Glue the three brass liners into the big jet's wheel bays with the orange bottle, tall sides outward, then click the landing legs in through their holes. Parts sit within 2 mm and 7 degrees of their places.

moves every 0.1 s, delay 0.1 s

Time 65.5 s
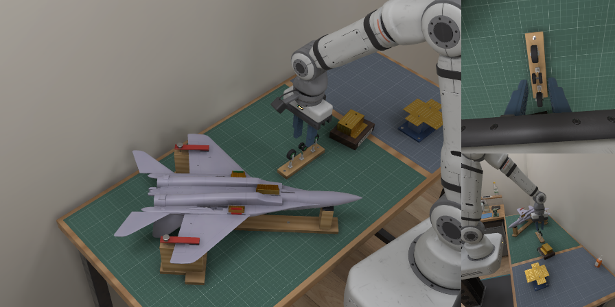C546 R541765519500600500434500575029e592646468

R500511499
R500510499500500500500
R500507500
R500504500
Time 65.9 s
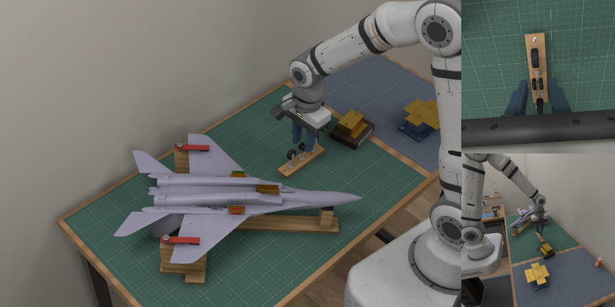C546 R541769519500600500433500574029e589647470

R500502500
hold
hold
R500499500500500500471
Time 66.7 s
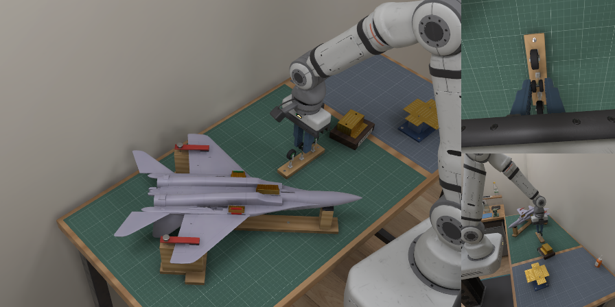C546 R541770519500600500433500574016e589647471

hold
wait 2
R500497500
R500494500
R500487500
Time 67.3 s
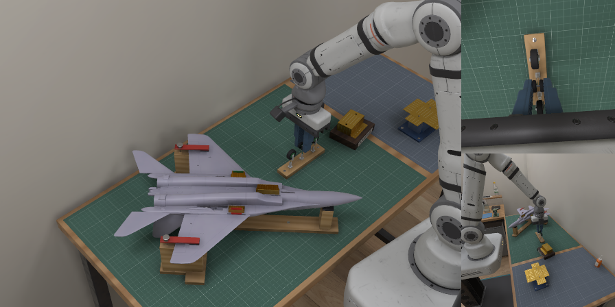C546 R541769519500600500433500574015e589647470

R500481501
R499471501
R499463501
R498454499500501500500
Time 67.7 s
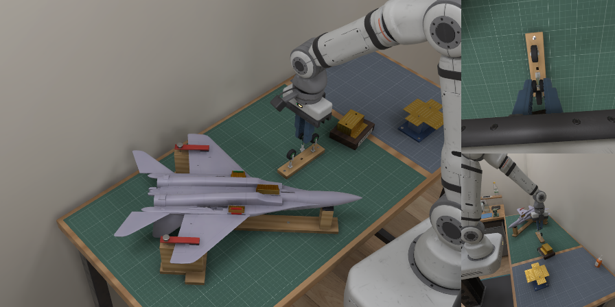C546 R541761519500600500433500574015e592645467

R497449495500502500500
R493449488500505500500
R489454480500509499500
R484464470500514499500
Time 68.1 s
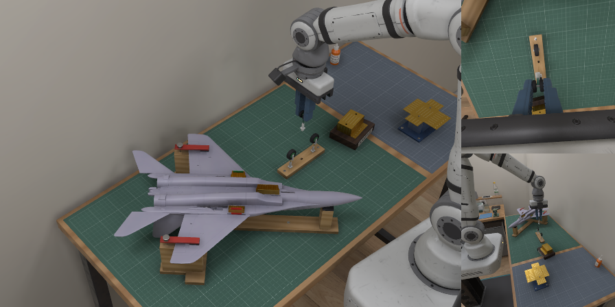C546 R539741516500600500437500578015e600642459

R479473462500518500500
R473485453500522500500
R469494446500525500500
R468502443500526500500
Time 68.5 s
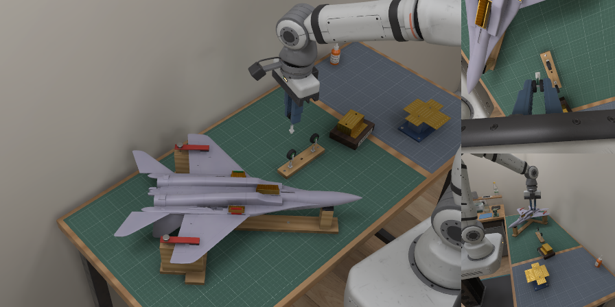C546 R530731500501600501459500591015e603641452

R470506444500526501500
R475510451499523501500
R480512458499519501500
R485512469499514501500
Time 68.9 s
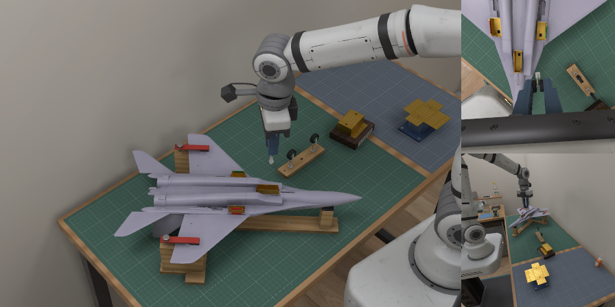C546 R518734479501600501492500600015e601641450

R489511477500510501500
R493509487500506500500
R497508494500503500500
hold
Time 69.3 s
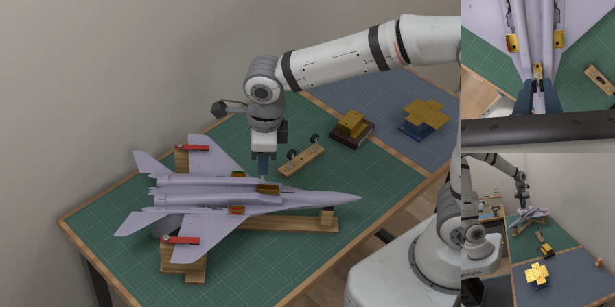C546 R514738470500600501505499600015e598642449

hold
R500500500
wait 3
R500502500
R500504500
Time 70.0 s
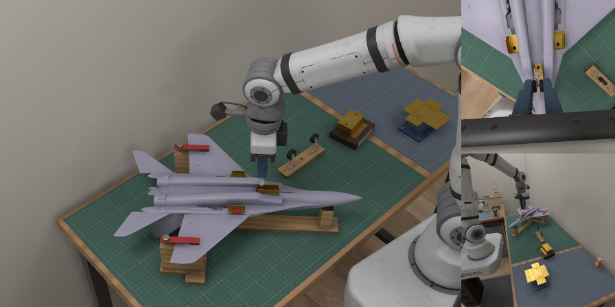C546 R514739470500600500505500600015e597642449

R500505500
R500505501
R500506501
R500506500
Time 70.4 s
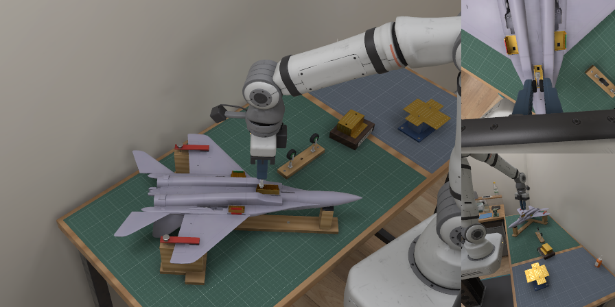C546 R514740470500600500505500600015e596642449

R500506500
R500506500
R500506500
R500506500
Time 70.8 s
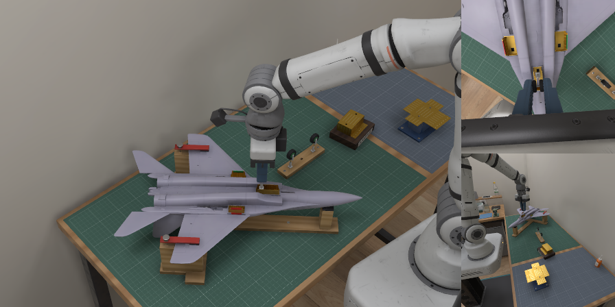C546 R514743470500600500505500600015e595642450

R500506500
R500506500
R500506500
R500505500
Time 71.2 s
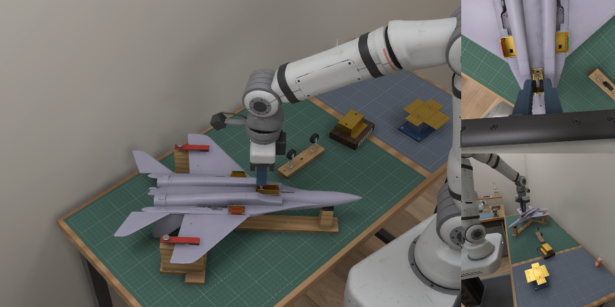C546 R514745470500600500505500600015e594642450

R500504500
R500503500
hold
hold
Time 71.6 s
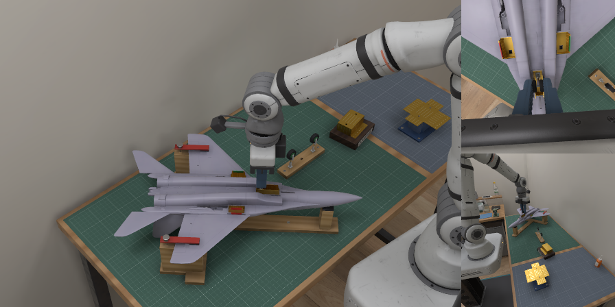C546 R514747470500600500505500600015e593643450

R500506500
R500510500
R500514500
R500516500
R500517500
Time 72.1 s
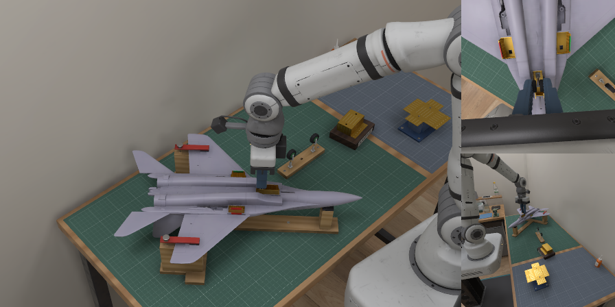C546 R514747470500600501505499600015e593643450

hold
R500512500
R500507500
R500503500
R500499500
R500498500
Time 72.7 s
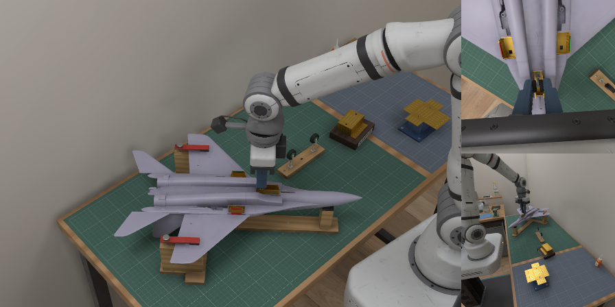C546 R514747470500600500505500600015e593643450

hold
hold
R500500500
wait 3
R500500500500500500510
R500500500500500500509
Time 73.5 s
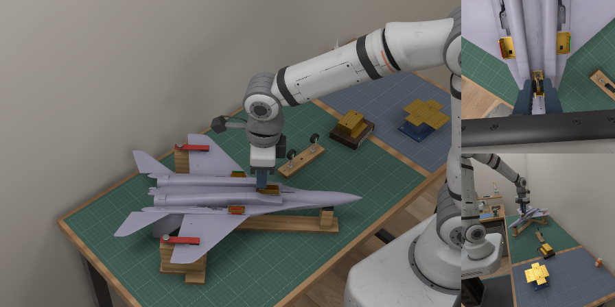C546 R514747470500600500505500600015e593643450

hold
hold
hold
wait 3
R500496500
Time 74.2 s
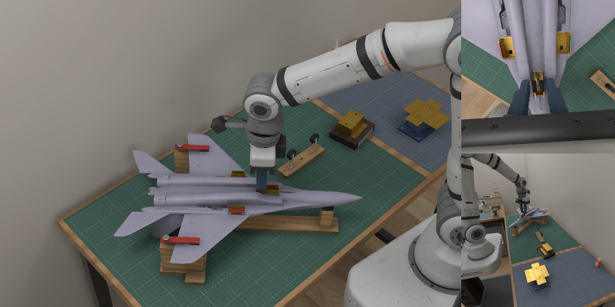C546 R514747470500600500505500600024e593643450

R500492500
R500487500
R500485501
R502483506500497500500
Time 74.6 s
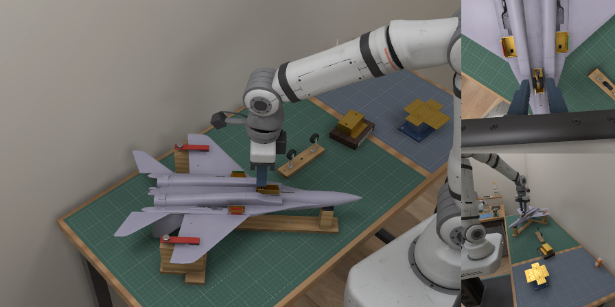C546 R514744470500600500505500600024e595642450

R505483512500494499500
R509486521500489499500
R512491528500485500500
R516499538499481500500
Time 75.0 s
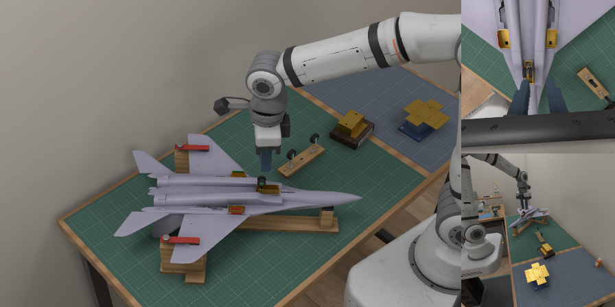C546 R517738476500600500494500600024e598642450

R520506545499477500500
R523515550500474499500
R525521551500472500500
R523526547500474500500
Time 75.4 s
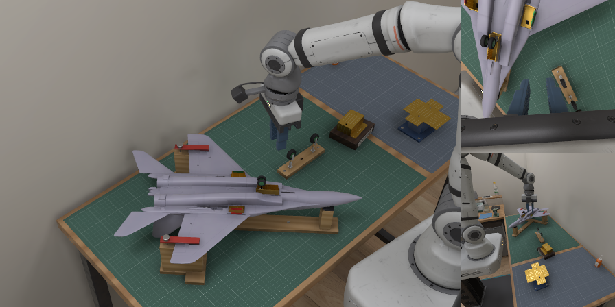C546 R525741494500600500463501593024e599642453

R520528541500478500500
R516529531501483500500
R512527523501487500500
R508524514501492500500
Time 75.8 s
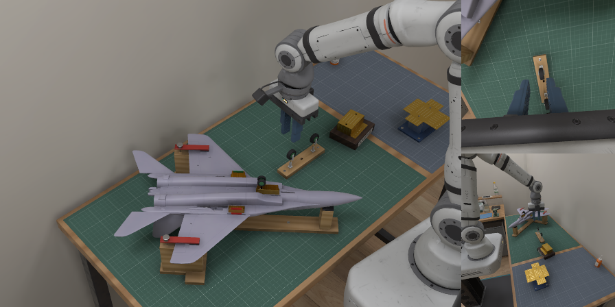C546 R533752510500600499438500578024e595643460

R504520507500496500500
R502515502
R500510500
hold
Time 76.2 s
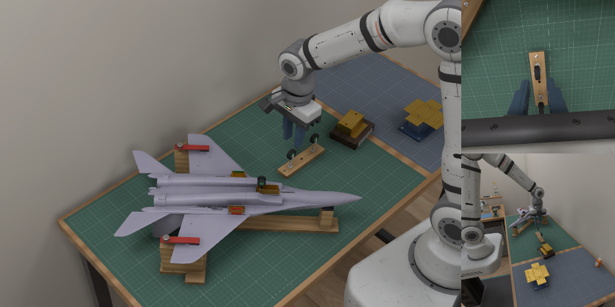C546 R534759512500600500434500575024e592645464

hold
R500500500
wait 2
R500503500
R500506499
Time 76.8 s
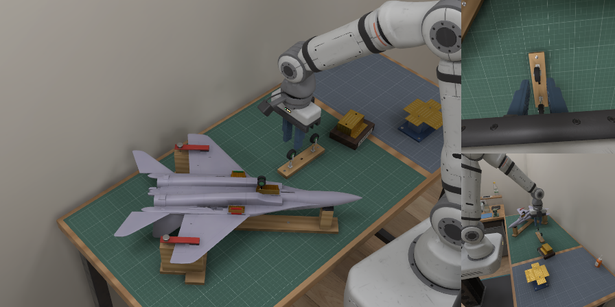C546 R534760512500600500434500575024e591645465

R499511498500499500500
R499513498
R499513499
R500511500
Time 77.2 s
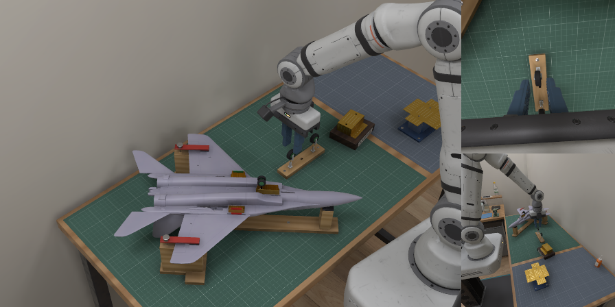C546 R534764512500600500433500574024e589646466

R500508500
R500505500
hold
hold
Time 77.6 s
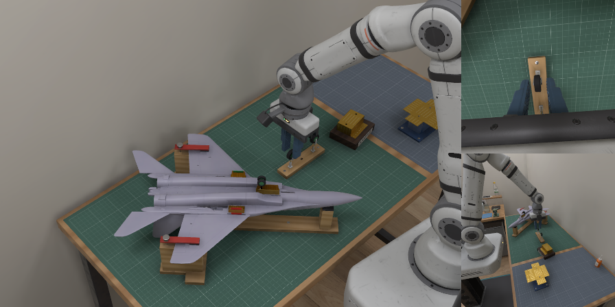C546 R534768512500600500433500574024e587647467

R500500500500500500476
hold
hold
hold
hold
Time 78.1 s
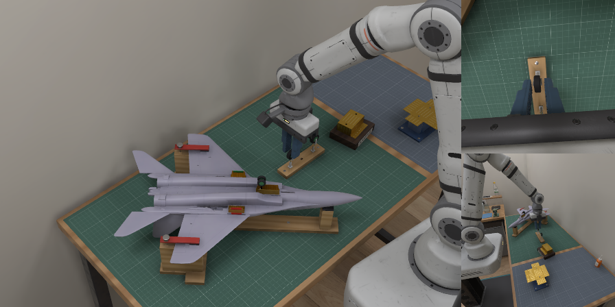C546 R534768512500600500433500574013e587647468

hold
hold
hold
R501497500
R500494500
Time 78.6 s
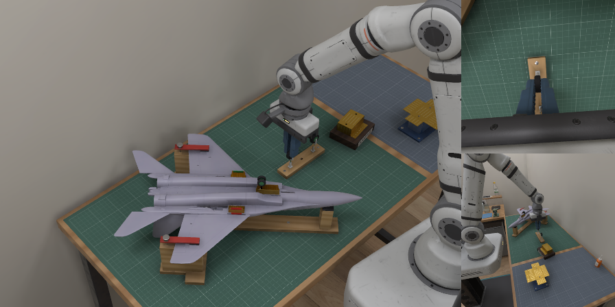C546 R534768512500600500433500574008e587647468

R500488500
R499483500
R499473500
R499466500
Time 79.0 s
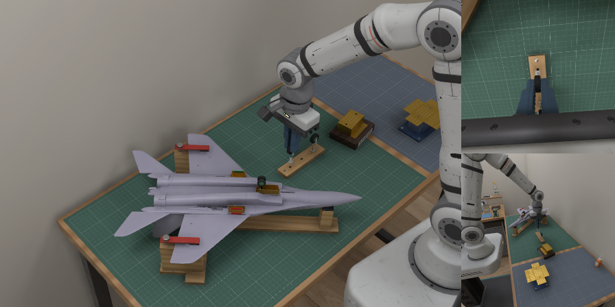C546 R534763512500600500433500574008e589646466

R497459496500502500500
R494456490500504500500
R489455481500508500500
R484457474500511499500
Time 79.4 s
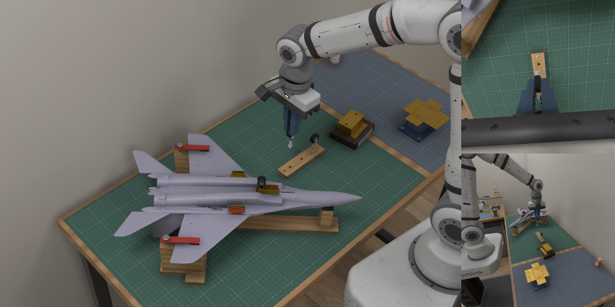C546 R532746509500600500436500577008e596643460

R479463466500515499500
R475468459500518500500
R472473452500521500500
R469477447500523500500
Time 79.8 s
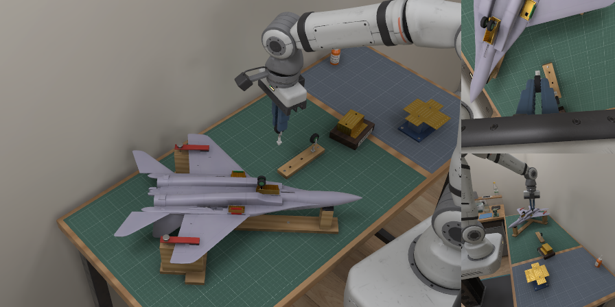C546 R523731495500600501454500589008e600642453

R468481446500524500500
R469484447500523501500
R474490453500521501500
R478497459499518501500
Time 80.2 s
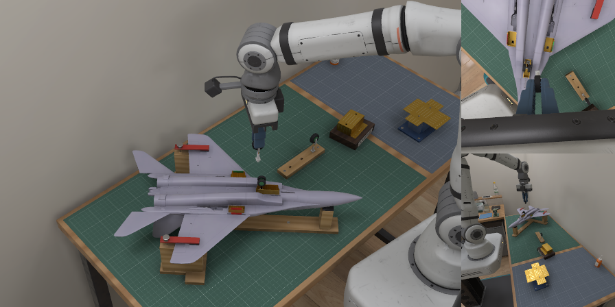C546 R511724474500600501484499599008e598642450

R482507468499515501500
R486515476499511500500
R491522485500507500500
R495525492
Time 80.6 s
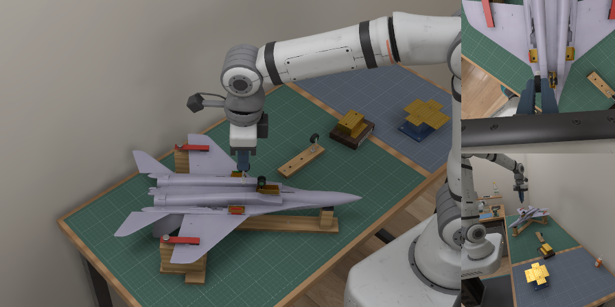C546 R504727461500600500504500600008e593643448

R499524496500501501500
R500521499
R500516500
R500511501
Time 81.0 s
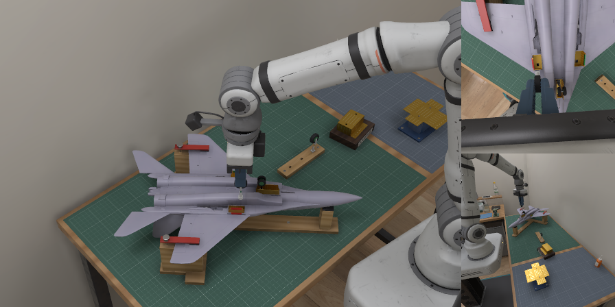C546 R503736460500600500505500600008e590643448

R501505500
hold
hold
hold
R500500500
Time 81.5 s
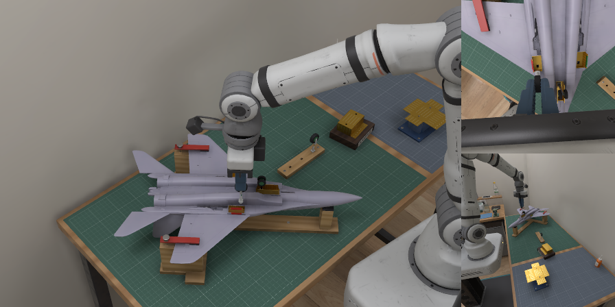C546 R503738460500600500505500600008e589644448

R500501500
R500503500
R500505500
R500506500
R500506500
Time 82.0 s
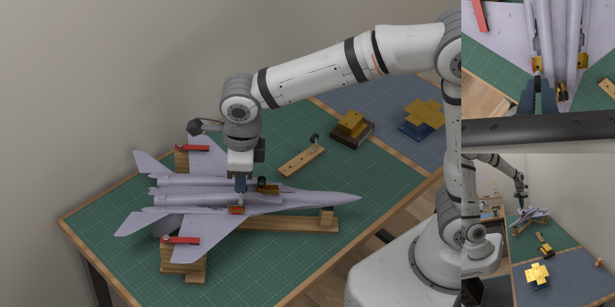C546 R503740460499600500505500600008e589644448

R500505500
R500505500
R500505500
R500506500
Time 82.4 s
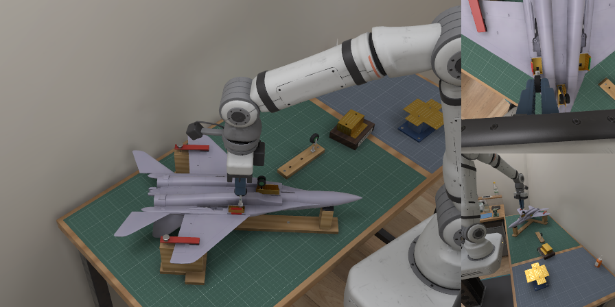C546 R503742460500600500505500600008e588644448

R500506500
R500505500
R500505500
R500505500
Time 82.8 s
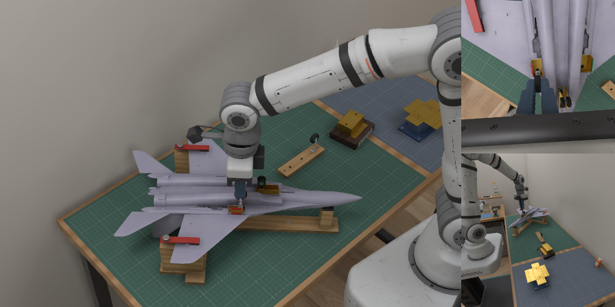C546 R503744460500600500505500600008e587644449

R500505500
R500505500
R501505500
R500504500
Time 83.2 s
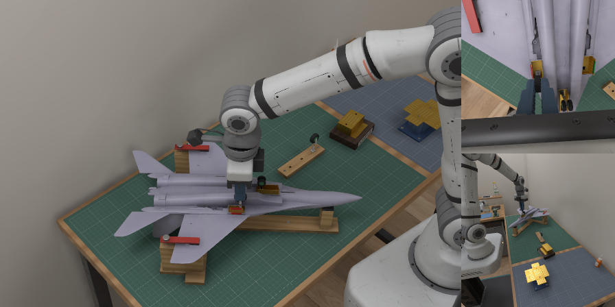C546 R503746460500600500505500600008e586644449

R500502500
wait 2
R500506500
R500511500
R500515500
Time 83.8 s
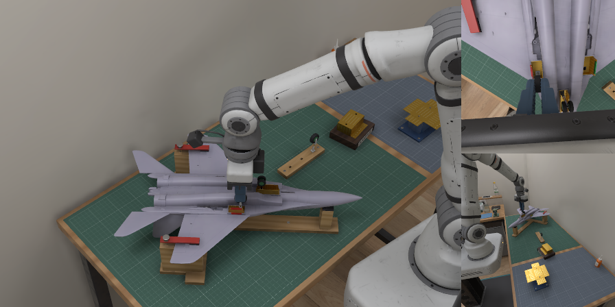C546 R503747460499600500505500600008e585645449

R500518500
R500518501
hold
R500513501
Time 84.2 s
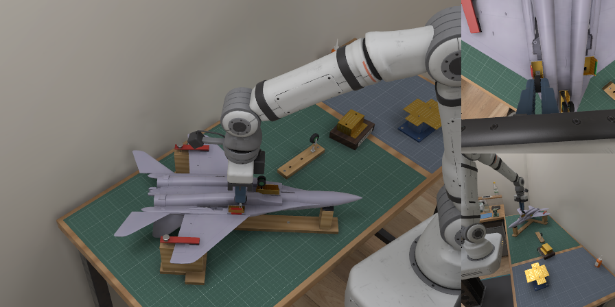C546 R503747460499600500505500600008e585645449

R500508501
R500503501
R500499501
hold
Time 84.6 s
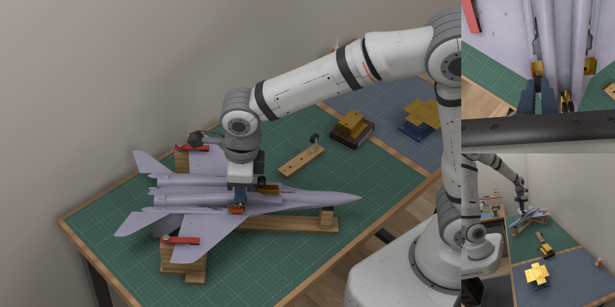C546 R503747460499600500505500600008e585645449

hold
R500498501500501499510
hold
hold
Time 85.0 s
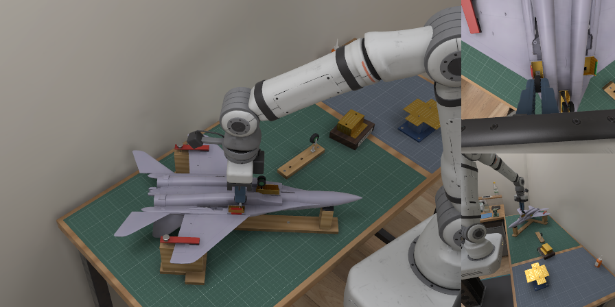C546 R503747460500600500506500600008e585645449

R501499500500500500500
hold
hold
hold
